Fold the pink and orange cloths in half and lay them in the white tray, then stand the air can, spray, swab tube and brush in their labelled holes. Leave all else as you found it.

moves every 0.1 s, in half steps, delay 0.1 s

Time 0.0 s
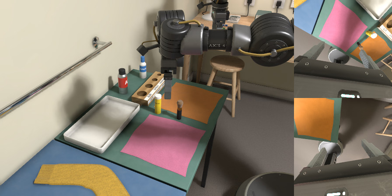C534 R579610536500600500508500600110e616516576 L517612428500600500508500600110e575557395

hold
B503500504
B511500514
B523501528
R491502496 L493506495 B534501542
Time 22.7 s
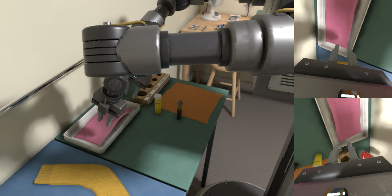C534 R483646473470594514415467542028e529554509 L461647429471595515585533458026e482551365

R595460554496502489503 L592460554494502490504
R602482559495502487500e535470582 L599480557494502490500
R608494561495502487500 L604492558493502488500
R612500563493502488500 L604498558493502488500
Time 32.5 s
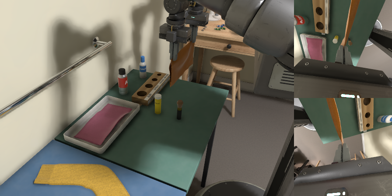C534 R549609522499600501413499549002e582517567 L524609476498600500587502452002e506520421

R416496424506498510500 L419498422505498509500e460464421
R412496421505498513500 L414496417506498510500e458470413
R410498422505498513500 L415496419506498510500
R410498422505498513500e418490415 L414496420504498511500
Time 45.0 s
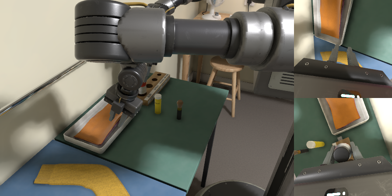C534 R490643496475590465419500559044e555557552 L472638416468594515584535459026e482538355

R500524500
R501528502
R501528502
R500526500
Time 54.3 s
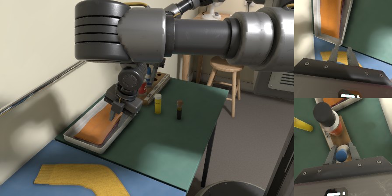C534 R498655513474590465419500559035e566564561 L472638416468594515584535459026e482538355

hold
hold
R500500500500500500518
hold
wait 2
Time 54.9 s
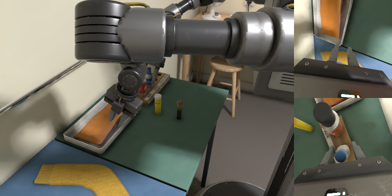C534 R498655513474590465419500559053e566564561 L472638416468594515584535459026e482538355

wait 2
R503492501
R505480504e501480506
R505460509
R509444511
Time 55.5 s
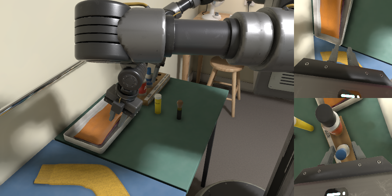C534 R499653514474590465419500559053e567562561 L472638416468594515584535459026e482538355

R513430511
R516426507
R516434488
R518450467
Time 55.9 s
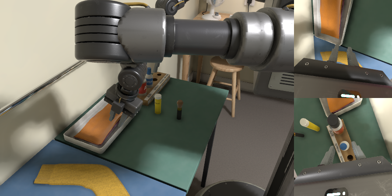C534 R501640515474590465419499559053e571555565 L472638416468594515584535459026e482538355

R519470436
R523486414e472494483
R524496397
R525500394
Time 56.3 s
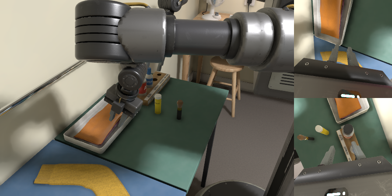C534 R505634502474590465419500559053e569551564 L472638416468594515584535459026e482538355

R523508395
R523516402
R520526417
R515534434
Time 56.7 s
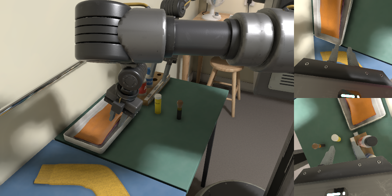C534 R510636482474590465419500559053e560554558 L472638416468594515584535459026e482538355

R510534457
R507526475e486516483
R503516489
hold
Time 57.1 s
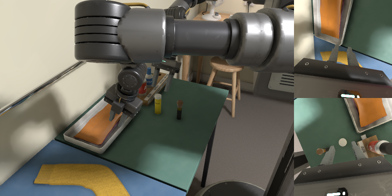C534 R512642475474590465419500559053e555560552 L472638416468594515584535459026e482538355

R500500500
hold
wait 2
R496510497
R494520494
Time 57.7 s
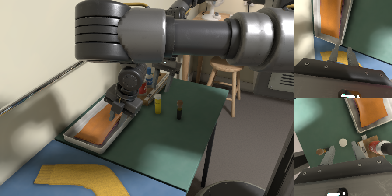C534 R512643474474590465419500559053e555560552 L472638416468594515584535459026e482538355

R490538487
R488548484
R488550484
R489542485500502500500
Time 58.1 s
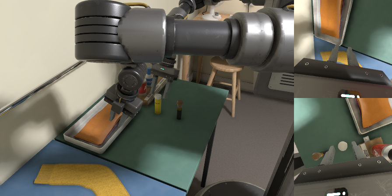C534 R510650472474590465419500559053e553565549 L472638416468594515584535459026e482538355

R492530491
R496518493
R499508498500500500500
hold
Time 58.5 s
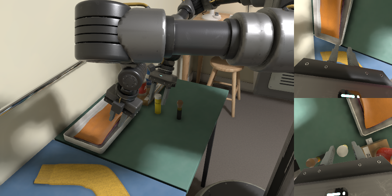C534 R508656470474590465419500559053e552570546 L472638416468594515584535459026e482538355

R500500500
R500500500500500500464
hold
hold
hold
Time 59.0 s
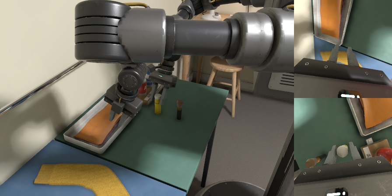C534 R508656470474590465419500559030e552570546 L472638416468594515584535459026e482538355

hold
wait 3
R500490500
R500478500
R501458502e494464506
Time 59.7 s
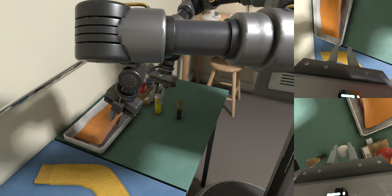C534 R508655470474590465419500559027e552570546 L472638416468594515584535459026e482538355

R505446504
R513440518
R522446536
R529462559
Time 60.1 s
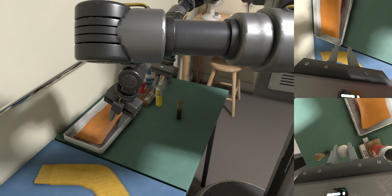C534 R510645472474590465419500559027e552563549 L472638416468594516584535459026e482538355

R534480580
R527492597
R519496607e576482558
R503500611e572480551
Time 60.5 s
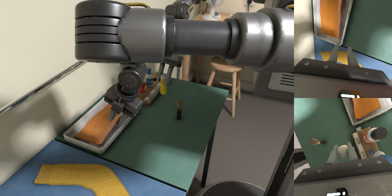C534 R515641489474590465419500559027e564558560 L472638416468594515584535459026e482538355

R491500611
R480500610
R471498608
R465502600
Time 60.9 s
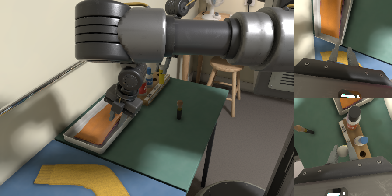C534 R513641510475590465419500559027e577555568 L472638416468594515584535459026e482538355

R463506590
R471514567
R480518546
R489518525
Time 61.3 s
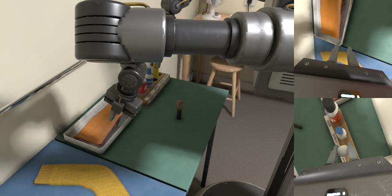C534 R507642526475590465419500559027e579554569 L472638416468594515584535459026e482538355

R497514511
R501508502
R500504500
hold
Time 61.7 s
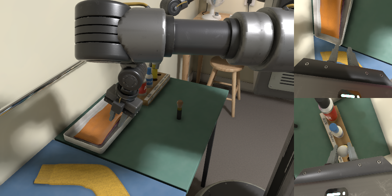C534 R506645529474590465419500559027e578556569 L472638416468594515584535459026e482538355

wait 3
R502502499
R502508499
R501514502e499502498
R501520502e494504497
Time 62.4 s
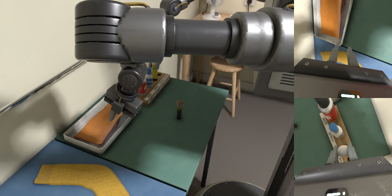C534 R506646529474590465419500559027e578556569 L472638416468594515584535459026e482538355

R500524500
R499528498
R502530499
R500526500
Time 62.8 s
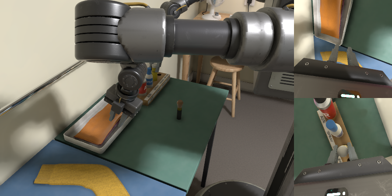C534 R506650529475590465419500559027e577558568 L472638416468594515584535459026e482538355

R500520500
R500510500
hold
hold
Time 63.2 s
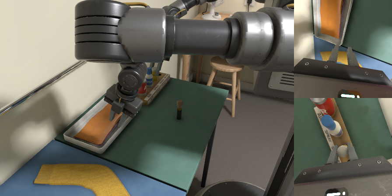C534 R506654529474590465419500559027e576561567 L472638416468594515584535459026e482538355

R500500500500500500519
hold
hold
hold
